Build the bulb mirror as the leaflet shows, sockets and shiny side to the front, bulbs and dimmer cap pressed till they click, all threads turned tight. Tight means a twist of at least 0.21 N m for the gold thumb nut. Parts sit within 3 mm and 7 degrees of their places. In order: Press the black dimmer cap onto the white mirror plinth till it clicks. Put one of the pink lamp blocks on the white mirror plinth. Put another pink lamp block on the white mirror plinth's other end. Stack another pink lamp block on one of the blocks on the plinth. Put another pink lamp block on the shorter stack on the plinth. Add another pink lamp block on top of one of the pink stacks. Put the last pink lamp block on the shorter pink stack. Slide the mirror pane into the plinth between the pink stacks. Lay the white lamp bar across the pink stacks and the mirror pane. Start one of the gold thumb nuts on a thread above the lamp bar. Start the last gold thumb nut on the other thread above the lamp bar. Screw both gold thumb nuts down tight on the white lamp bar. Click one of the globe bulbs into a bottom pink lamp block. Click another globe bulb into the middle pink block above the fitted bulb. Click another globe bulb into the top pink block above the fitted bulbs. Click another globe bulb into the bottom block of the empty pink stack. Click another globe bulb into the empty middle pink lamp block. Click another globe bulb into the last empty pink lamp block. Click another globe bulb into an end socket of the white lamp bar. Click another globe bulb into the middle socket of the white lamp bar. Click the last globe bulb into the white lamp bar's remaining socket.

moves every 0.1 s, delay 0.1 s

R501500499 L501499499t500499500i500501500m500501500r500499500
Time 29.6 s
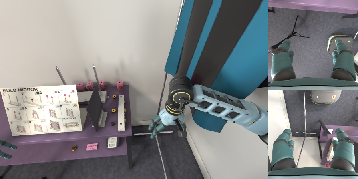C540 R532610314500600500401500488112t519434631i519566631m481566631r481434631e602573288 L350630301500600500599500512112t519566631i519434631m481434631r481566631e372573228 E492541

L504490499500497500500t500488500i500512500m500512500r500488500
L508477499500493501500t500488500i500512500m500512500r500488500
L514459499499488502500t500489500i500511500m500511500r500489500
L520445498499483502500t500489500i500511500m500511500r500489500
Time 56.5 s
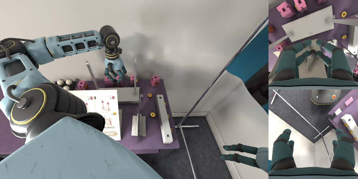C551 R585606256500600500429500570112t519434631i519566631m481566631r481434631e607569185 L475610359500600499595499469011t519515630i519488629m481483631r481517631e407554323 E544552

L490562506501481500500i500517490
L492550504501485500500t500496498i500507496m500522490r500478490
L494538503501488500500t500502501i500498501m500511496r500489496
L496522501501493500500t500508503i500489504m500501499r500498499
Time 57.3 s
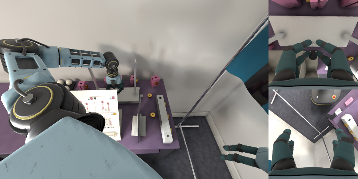C551 R585606256500600500429500570112t519434631i519566631m481566631r481434631e607569185 L470641363500600499600500501010t519514630i519488629m481484630r481515630e411554327 E544552

Lt500486493i500521488
Lt500493496i500512493m500524487r500476487
Lt500499500i500502499m500515494r500485494
L501499498t500506503i500493503m500506498r500494498
Lt500508503i500489504m500501500r500499500
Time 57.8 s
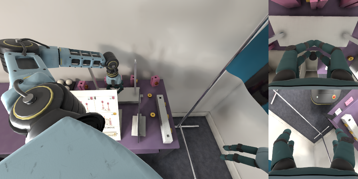C551 R585606256500600500429500570112t519434631i519566631m481566631r481434631e607569185 L470641363500600500600500501000t519508627i519496625m481486630r481513630e411554327 E544552

hold
Lt500496499i500505498m500513495r500487495
Lt500486494i500520490m500525488r500475488
Lt500483492i500524486m500529484r500471484
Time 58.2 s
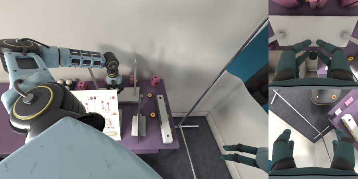C551 R585606256500600500429500570112t519434631i519566631m481566631r481434631e607569185 L470641363500600500600500501009t519514629i519489628m481485630r481515630e411554327 E544552

Li500517490
Lt500493497i500510495m500514492r500486492
Lt500500501i500500501m500504498r500496498
Lt500510504i500488506m500492504r500508504
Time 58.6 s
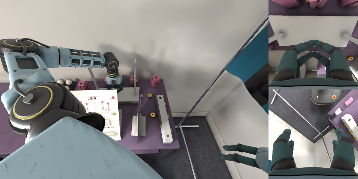C551 R585606256500600500429500570112t519434631i519566631m481566631r481434631e607569185 L470641363500600500600500501000t519508627i519497625m481495627r481505627e411554327 E544552

Lt500507502i500492503m500495502r500504502
Lt500504501m500497501
Lt500493497i500510495m500511495r500489495
Lt500484493i500522488m500522488r500478488
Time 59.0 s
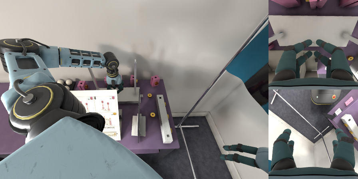C551 R585606256500600500429500570112t519434631i519566631m481566631r481434631e607569185 L470641363500600500600500501010t519515630i519489629m481490629r481509629e411554327 E544552

Lt500483492i500524486m500524486r500476485
Lt500489495i500516491m500519489r500481488
Lt500507504i500489506m500492504r500509504
Lt500508503i500490504m500493502r500506502
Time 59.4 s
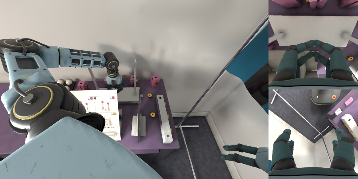C551 R585606256500600500429500570112t519434631i519566631m481566631r481434631e607569185 L470641363500600500600500501000t519508627i519498625m481495627r481505628e411554327 E544552

Lt500506503i500489505m500492503r500509503
L500500496499499500500t500504501i500493502r500505501
L501503488495498499500t500505501i500492502m500493502r500507502
L503507479490497498500t500510501i500488501m500488501r500512501
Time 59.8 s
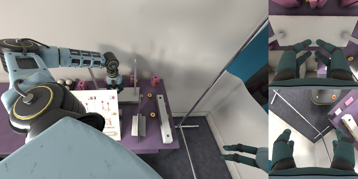C551 R585606256500600500429500570112t519434631i519566631m481566631r481434631e607569185 L470641362500600499600500502012t519515631i519487630m481487630r481513630e411554327 E544552

L505511471486496497500t500511500i500487500m500486500r500514500
L506513466483496497500i500490500
L507513464482496497500
L507513463481496498500i500498500m500498500r500502500
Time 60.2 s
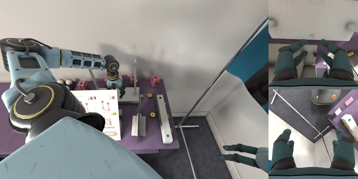C551 R585606256500600500429500570112t519434631i519566631m481566631r481434631e607569185 L472645354503599485600498506036t519526631i519474631m481474631r481525631e412554328 E544552

L507513463481495498500
L507513463481495498500
L507513464482495498500
L506513466483496498500
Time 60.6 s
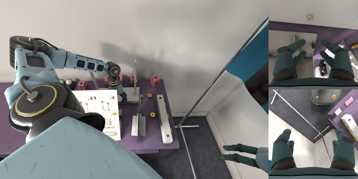C551 R585606256500600500429500570112t519434631i519566631m481566631r481434631e607569185 L474650341506593463599498512039t519527631i519473631m481472631r481528631e415554331 E544552

L505511472486497499500
L503507479489497499500
L502504487
L501502492497499500500
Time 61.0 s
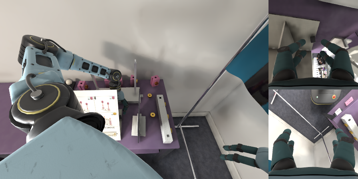C551 R585606256500600500429500570112t519434631i519566631m481566631r481434631e607569185 L476654330509585448599500516039t519527631i519473631m481472631r481528631e420556334 E544552

L500500496499500500500
hold
hold
L500503497500497500500
